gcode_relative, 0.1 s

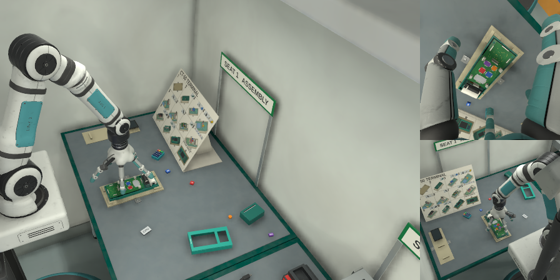R 408 137 100, 0 1 -100, 32 95 1, 158, tips 0 -90 147, 112 -36 130, 52 73 147, -52 72 147, -108 -35 133. Base. Camera 139 -924 1182, 40 65 -64, 88 -47 7

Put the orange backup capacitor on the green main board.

G91 G1 X1.7 Y-1.6 Z-0.4 A0.0 B0.0 C-0.3 S148.8
M100 (thumb) 0.0 3.9 0.0
M100 (middle) -2.4 -3.0 0.0
M100 (ring) 2.4 -2.9 0.0
